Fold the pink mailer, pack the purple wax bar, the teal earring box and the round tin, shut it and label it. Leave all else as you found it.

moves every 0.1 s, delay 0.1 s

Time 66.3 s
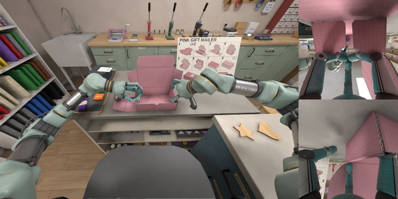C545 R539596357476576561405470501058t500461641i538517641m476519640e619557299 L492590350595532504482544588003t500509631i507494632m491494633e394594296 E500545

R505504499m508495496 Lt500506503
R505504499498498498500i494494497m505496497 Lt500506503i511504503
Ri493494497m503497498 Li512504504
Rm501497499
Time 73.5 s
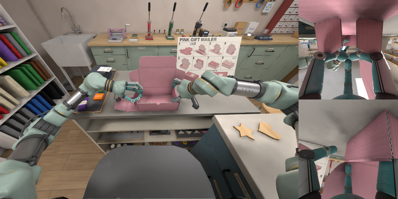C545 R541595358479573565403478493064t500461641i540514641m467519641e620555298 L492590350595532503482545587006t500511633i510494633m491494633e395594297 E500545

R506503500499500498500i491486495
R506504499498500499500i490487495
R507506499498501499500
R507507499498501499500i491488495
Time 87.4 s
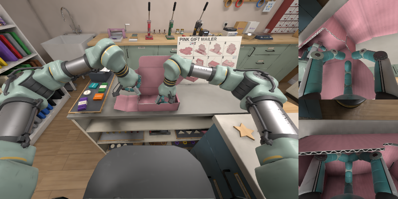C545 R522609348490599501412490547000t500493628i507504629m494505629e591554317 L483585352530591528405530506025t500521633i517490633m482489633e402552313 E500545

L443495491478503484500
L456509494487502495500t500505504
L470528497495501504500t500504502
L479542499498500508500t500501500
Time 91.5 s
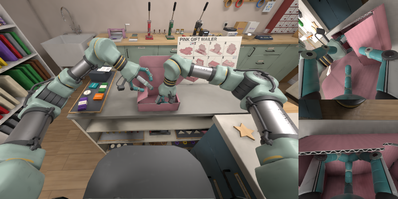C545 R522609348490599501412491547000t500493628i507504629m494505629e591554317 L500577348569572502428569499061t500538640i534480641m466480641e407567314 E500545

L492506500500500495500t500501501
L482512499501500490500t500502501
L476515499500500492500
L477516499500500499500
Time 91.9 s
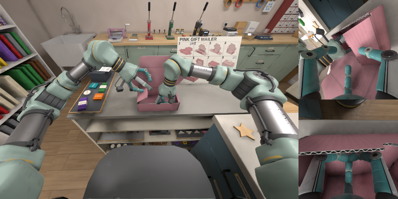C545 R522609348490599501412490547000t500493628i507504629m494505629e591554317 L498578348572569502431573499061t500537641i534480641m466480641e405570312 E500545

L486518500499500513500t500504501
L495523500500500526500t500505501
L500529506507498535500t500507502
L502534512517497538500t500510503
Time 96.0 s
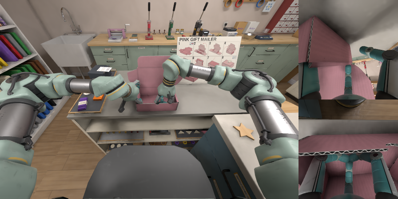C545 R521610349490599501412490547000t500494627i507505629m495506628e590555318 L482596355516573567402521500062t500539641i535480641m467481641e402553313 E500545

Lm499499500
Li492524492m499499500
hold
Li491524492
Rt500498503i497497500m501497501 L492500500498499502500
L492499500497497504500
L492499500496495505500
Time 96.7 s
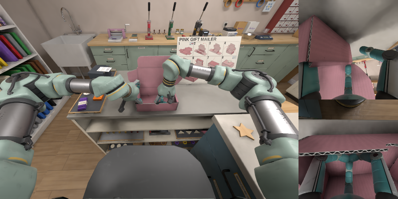C545 R521610349490599501412490547000t500494627i507505629m495506628e590554318 L482596355516573567402521500063t500539641i535480641m466481641e403553313 E500545

L492499500495494505500
L492499500495493505500i490525491
L492498500495494505500
L492498500496495504500
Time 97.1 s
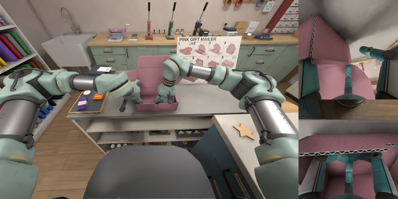C545 R521610349490599501412490547000t500494627i507505629m495506628e590554318 L482596355509576565402518493063t500540641i535480641m466481641e406550315 E500545

Li489525491
hold
hold
L491499499500499500500i488525490
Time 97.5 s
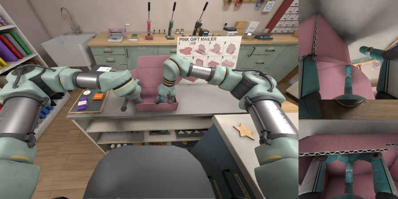C545 R521610349490599501412490547000t500494627i507505629m495506628e590554318 L481596355504577563402515488064t500540641i536480642m466480641e409548316 E500545

L491499499500497499500i487525490
L490499498501496498500
L490499499501495497500i486525489
L491500499
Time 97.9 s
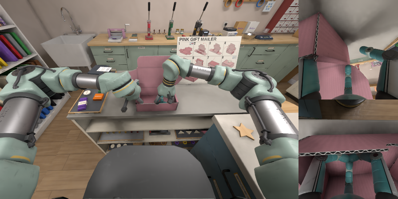C545 R521610348489599501412490547000t500494627i507505629m495506628e590554318 L481596354504576565403518485064t500540641i536481641m466480641e408549316 E500545

L492501500499498500500
L492502501497499501500i485523489
L492503501
L492504501496500501500i485523489
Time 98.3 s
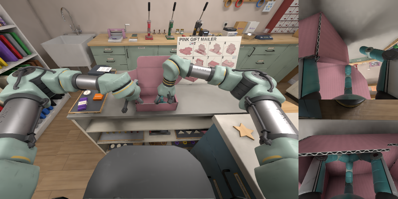C545 R521610349489599501412490547000t500494627i507506629m495506628e590555318 L481596354504576565404520483064t500540641i536481641m466480641e408550316 E500545

Ri498497500m500497501 L492505501i484523489
L492506501496501502500
L492507501m502502501
Li484522489
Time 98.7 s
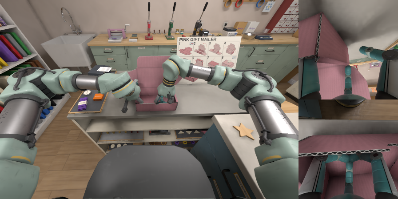C545 R521610349489599502412490547000t500495627i507506629m495506628e590555318 L481596355505577564404520483064t500539641i535481641m464479640e408550316 E500545

Lm504502501
hold
Li484521490m505503501
Lm506503501
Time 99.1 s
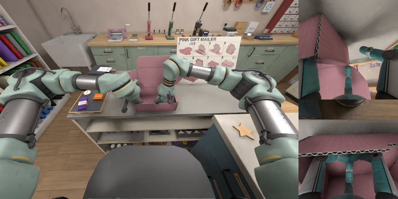C545 R521610349489599501412490547000t500495627i507506629m495507628e590555318 L481596355505576564403520484065t500539641i534482640m463479641e408551316 E500545

Lm507504501
L492507502
L491508502496500502500m508504500
L491510502
L490511501495500502500i484520491m509505501
L490512501
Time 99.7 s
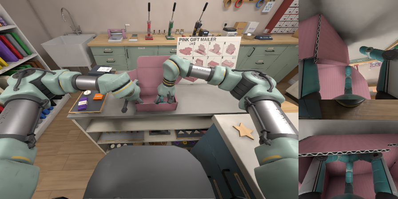C545 R521610349489599502412490547000t500495627i507506629m495507628e590555318 L481597355506576565403521484065t500539641i534482640m463478641e407551316 E500545

L491513502i484519491m510506500
L491514502494500503500m511507500
L491515502m512509500
Li485517492
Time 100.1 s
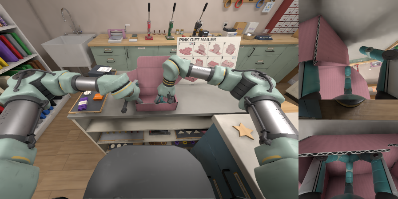C545 R521610349489599502412490547000t500495627i507506629m495507628e590555319 L480597355506576565403521485065t500539641i533483640m462477641e407552316 E500545

Lm514510500
Li486516492m514511500
L491514503m515512499
Li487515493m516512499
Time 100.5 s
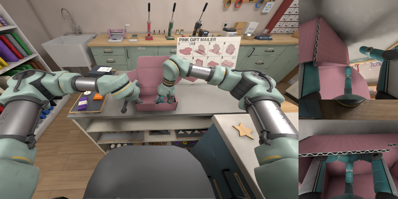C545 R521610350489599502412490547000t500495627i507506629m495507628e590555319 L480597355506576565403521485064t500539641i532483640m462477641e406552316 E500545

Lm517513499
Li487514493m518513499
Lm518514499
L492515503i488514493m519515498
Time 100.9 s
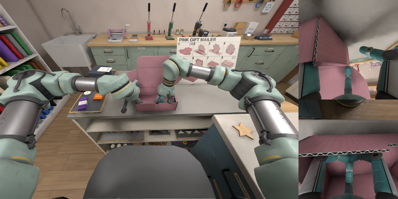C545 R521610350489599502412490547000t500495627i507506629m495507628e590555319 L480597355507576565403521486064t500539641i533483640m462477641e406552317 E500545

L492516503i488513494m520515498e501500500
L493517503492499503500e501502501
Li488512494m521516497
L493517503i488511495m521516497
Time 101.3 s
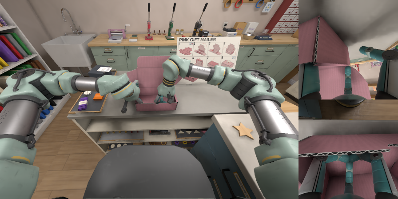C545 R521610350489599502412490547000t500495627i507506629m495507628e590555319 L481598356507576565403521486064t500539641i533483640m462478641e407552317 E500545

L494517503492499504500m522517497
Li489510495m522517496
Li489509495m523517496
L492517502492498503500i490508496
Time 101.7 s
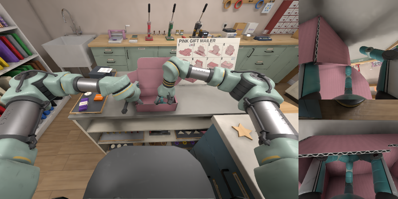C545 R521611350490599502412490547000t500495627i507506629m495507628e590556319 L481599356507576565403520487063t500539641i532484640m463479641e407553317 E500545

Li491507496m524516496
hold
Li492506496m525516495
Li492506497
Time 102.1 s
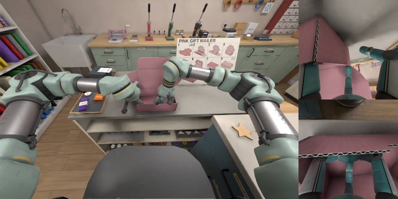C545 R521611350489599502412490547000t500495627i507506629m495507628e590556319 L481599356507576565403520487062t500539641i531484640m463479641e407553317 E500545

Li493505497m526517494
Ri497497500m501496501
Li494505498
Li495504498m526518494
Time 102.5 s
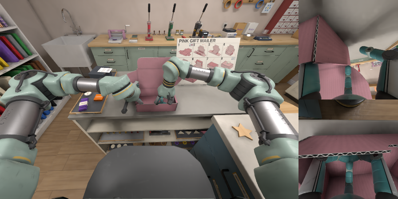C545 R521611350489599502412490547000t500495628i507506629m495507628e590556319 L481599356507576565403520487062t500539641i531483640m464479641e407553317 E500545

L493517501
L494514501i496504498m526518493
L498506500493499502500i497504499m526519493
R502509499 L501497499491501500500i497503499
R499500499 L503490497485504498500i498503499
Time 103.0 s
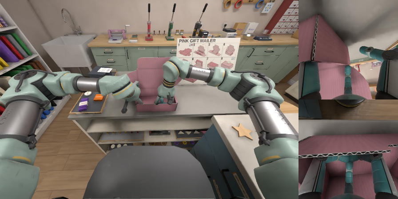C545 R521611350489599501412490547000t500494628i507506629m495506628e590556319 L481598356506576564403519487061t500539641i531482640m466479641e407552317 E500545

R496487499 L505481495482508496500m522517491
R494470498 L505470494483512495500i500501500m519513491
R494453498t500500501 L498462493482512497500t500501502i503498503m510506496
R494442497t500497503i502502502m497501502 L482459489476507503500i504496503m490492505
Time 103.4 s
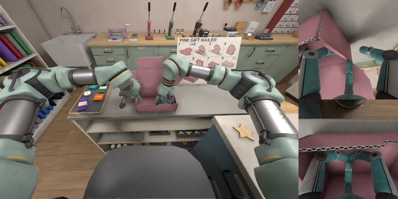C546 R520609348490600500412491547000t500492630i507504631m494504630e589553317 L483594353513585552403521490043t500539641i530485639m485495636e406550314 E500545

R500442495501494499500t500490503i508505502m491504502 L462466483467500509500i505496503m480485508
R511448490501478497500t500485503i515509502m484508502 L442475477461496513500i503497501m480485506
R525455484502462494500t500481502i517510501m483510501 L430482474463494513500t500501501m486490503
R539461478502451492500t500486501 L425488476474494508500t500501500
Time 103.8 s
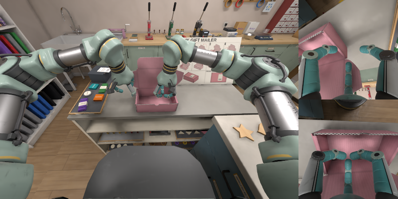C546 R520591347491600500409492541016t500484633i514508633m487508632e588541317 L473583349508597523401511489058t500540643i534481643m472485642e403539312 E500545

R548464475503446492500 L425493481486494504500t500500499
R553466477502443495500 L425497487495494501500
R555467481501441497500 L424499494498494501500
R558469487500439499500t500500499m499500500 L422500502499494501500
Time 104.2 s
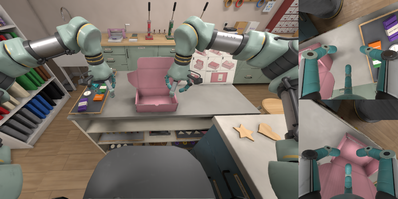C546 R534579340499600501401499485044t500470634i526515633m475515633e598528309 L448581342501600501402501481064t500540642i535480643m465480643e391534302 E500545

R561471492500438499500 L421501508500494501500
R564473496500439500500 L420502514500494501500
R559476498500445500500 L428501515500494501500
R541483499500462500500e518487476 L450501510
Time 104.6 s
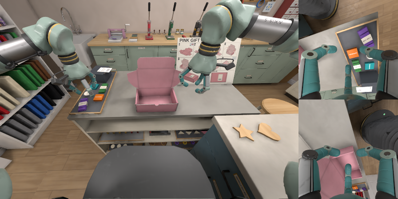C546 R553569337499600500432500426045t500470633i526515633m474515633e611520297 L423581344501600500403501474064t500540642i535480643m465480643e379535290 E500545

Re507491488 L474500505
R507497499500492499500
hold
R501499499
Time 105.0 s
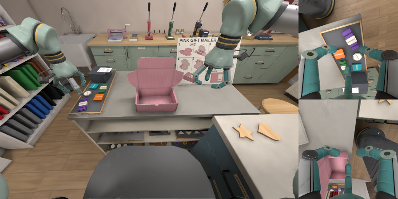C546 R563565337499600500460500408045t500470633i526515633m474515633e616517291 L410582347500600500404500471064t500540642i535480643m465480643e376535287 E500545

hold
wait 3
R501499498 L500498498
hold
hold
